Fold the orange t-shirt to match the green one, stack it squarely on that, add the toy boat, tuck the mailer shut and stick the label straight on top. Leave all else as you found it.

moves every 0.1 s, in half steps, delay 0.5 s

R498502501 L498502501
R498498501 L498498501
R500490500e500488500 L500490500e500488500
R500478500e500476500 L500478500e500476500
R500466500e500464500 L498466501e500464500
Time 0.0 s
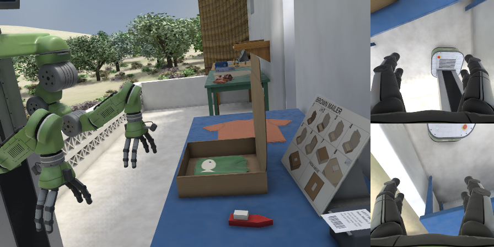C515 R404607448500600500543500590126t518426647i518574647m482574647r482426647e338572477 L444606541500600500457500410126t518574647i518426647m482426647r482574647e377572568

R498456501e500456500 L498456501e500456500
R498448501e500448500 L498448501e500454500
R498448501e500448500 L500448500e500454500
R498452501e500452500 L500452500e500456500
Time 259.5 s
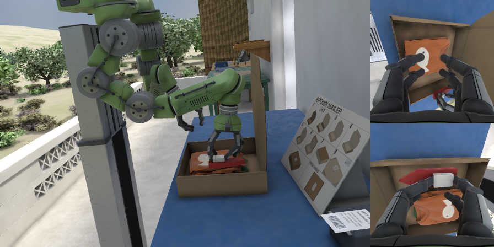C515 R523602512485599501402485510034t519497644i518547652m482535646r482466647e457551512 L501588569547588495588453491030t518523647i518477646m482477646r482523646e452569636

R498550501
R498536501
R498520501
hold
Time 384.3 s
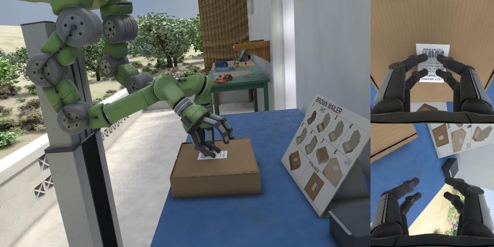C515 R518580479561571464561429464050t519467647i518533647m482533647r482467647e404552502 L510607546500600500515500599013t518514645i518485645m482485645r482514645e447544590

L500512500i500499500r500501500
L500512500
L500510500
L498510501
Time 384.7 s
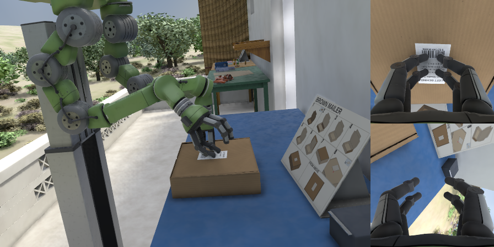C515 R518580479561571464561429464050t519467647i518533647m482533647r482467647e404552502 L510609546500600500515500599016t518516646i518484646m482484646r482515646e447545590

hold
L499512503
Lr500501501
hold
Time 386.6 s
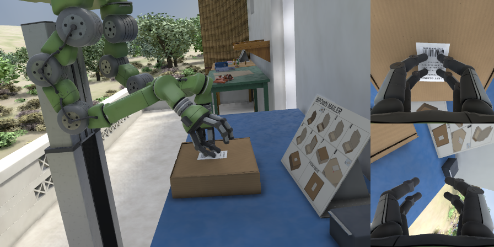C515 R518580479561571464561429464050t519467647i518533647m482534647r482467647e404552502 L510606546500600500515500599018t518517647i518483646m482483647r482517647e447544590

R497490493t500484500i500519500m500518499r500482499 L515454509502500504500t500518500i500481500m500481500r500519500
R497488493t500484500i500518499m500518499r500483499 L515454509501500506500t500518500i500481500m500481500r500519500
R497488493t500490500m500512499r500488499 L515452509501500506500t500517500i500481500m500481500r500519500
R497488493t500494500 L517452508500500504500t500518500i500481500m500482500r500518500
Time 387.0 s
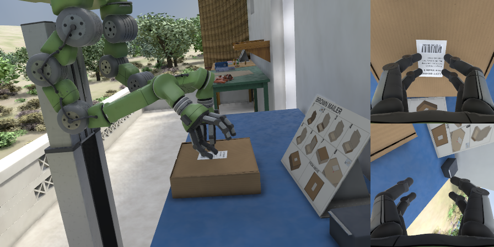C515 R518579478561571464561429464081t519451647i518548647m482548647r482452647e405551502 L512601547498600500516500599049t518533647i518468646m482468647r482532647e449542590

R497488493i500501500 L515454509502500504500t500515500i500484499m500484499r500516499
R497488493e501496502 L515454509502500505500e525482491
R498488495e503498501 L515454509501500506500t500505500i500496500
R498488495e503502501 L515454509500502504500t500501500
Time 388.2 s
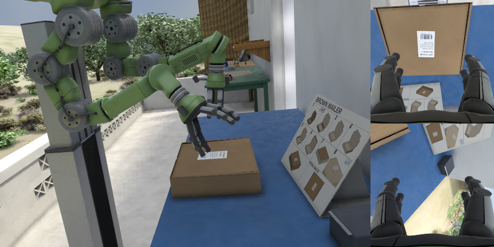C515 R516571473561571464561429464126t519426647i518574646m482574646r482426646e405550504 L522570552488599501517501599126t519574647i518426647m482426646r482574646e461524586

hold
hold
hold
R498500501
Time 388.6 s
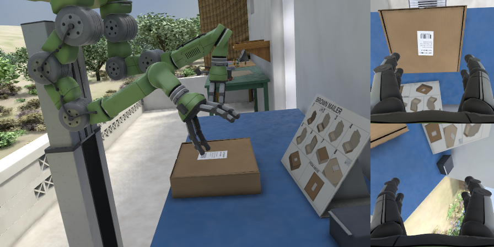C515 R516569472561571464561429464126t519426647i518574646m482574646r482426646e406550504 L524565553486599501517501599126t519574647i518426647m482426646r482574646e465520585

hold
R496500502
hold
hold
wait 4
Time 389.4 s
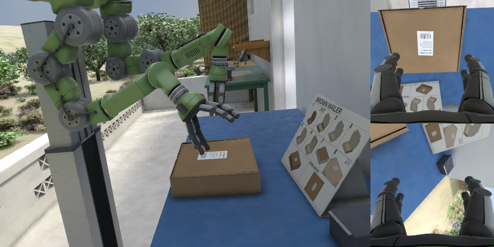C515 R516569473561571464561429464126t519426647i518574646m482574646r482426646e406550504 L524565553486599501517501599126t519574647i518426647m482426646r482574646e465520585

hold
hold
hold
hold
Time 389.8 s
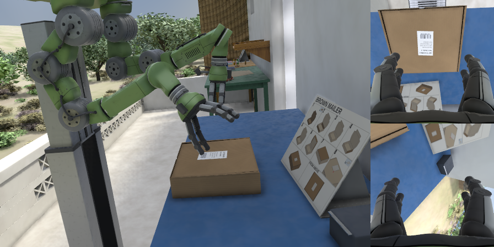C515 R516569473561571464561429464126t519426647i518574646m482574646r482426646e405550504 L524565553486599501517501599126t519574647i518426647m482426646r482574646e465520585

hold
hold
hold
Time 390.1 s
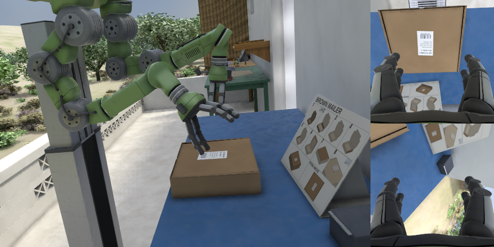C515 R516569473561571464561429464126t519426647i518574646m482574646r482426646e405550504 L524565553486599501517501599126t519574647i518426647m482426646r482574646e465520585

hold
hold
hold
hold
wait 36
done
